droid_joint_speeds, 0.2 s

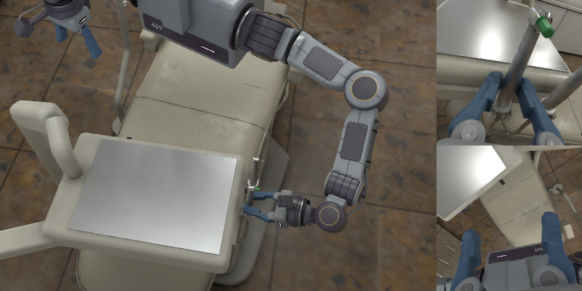R joints 158 -5 30 57 -31 -104 60, 366 -39 1201, 0 0 -100, 0 -100 0, 72. L joints 139 82 11 83 -6 -77 69, 365 364 908, 22 -94 -25, -97 -22 0, 16. Torso joints 393. Base. Camera 780 551 1880, -44 -29 -85, -52 85 -2

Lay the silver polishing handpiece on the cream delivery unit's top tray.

[0.00, 0.00, 0.00, 0.00, 0.00, 0.00, 0.00, 0.00, 1.32, -0.04, -0.97, 0.16, 0.29, -0.03, 0.05, 0.99, 0.000, 0.000, 0.000, 0.00]
